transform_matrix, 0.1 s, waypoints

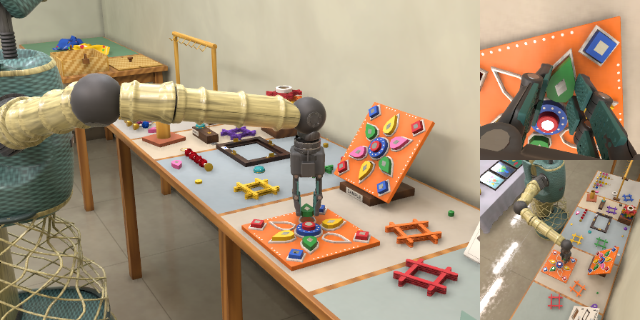R 835 -579 855, 0 0 -100, 98 -18 0, 31. Base. Camera 504 -1968 1487, 11 93 -34, 99 -13 -3
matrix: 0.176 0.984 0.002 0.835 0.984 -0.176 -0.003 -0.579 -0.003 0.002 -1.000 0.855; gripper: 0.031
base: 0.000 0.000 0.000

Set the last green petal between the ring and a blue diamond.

matrix: 0.191 0.982 -0.001 0.834 0.982 -0.191 -0.001 -0.582 -0.001 -0.001 -1.000 0.836; gripper: 0.024
